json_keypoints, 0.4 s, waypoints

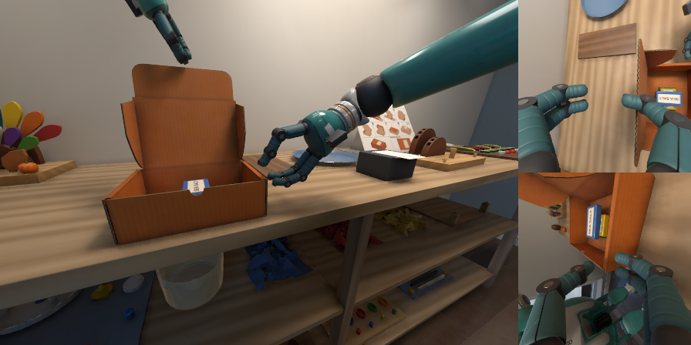R 513 -25 990, -18 81 -55, 35 -47 -81, 29, tips 0 -23 145, 12 22 146, -12 23 146. L 676 173 1209, 45 -34 -83, -88 -33 -34, 42, tips 0 30 129, 12 -29 130, -12 -29 130. Base. Head 0 17. Camera 201 0 1079, 96 0 -30, 0 -100 0
{"right": {"points": [535.5, -122.3, 1056.0, 504.7, -13.2, 1009.5, 521.9, -36.0, 970.2], "thumb": [0.0, -23.2, 145.4], "index": [11.5, 22.5, 146.3], "middle": [-11.5, 22.6, 146.3]}, "left": {"points": [622.2, 214.3, 1307.9, 648.5, 163.0, 1198.1, 703.5, 183.4, 1219.5], "thumb": [0.0, 30.5, 129.3], "index": [11.5, -29.1, 130.1], "middle": [-11.5, -29.0, 130.4]}, "base": [0.0, 0.0, 0.000], "head": [-0.002, 0.300]}

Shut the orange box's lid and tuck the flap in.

{"right": {"points": [534.2, -120.9, 1054.9, 503.7, -11.8, 1008.4, 521.0, -34.5, 969.2], "thumb": [0.0, -22.7, 145.0], "index": [11.5, 23.1, 146.4], "middle": [-11.5, 23.3, 146.4]}, "left": {"points": [622.3, 214.6, 1308.1, 648.8, 163.2, 1198.4, 703.9, 183.8, 1220.0], "thumb": [0.0, 30.1, 129.5], "index": [11.5, -29.6, 130.0], "middle": [-11.5, -29.9, 130.3]}, "base": [0.1, 0.1, 0.000], "head": [0.001, 0.301]}
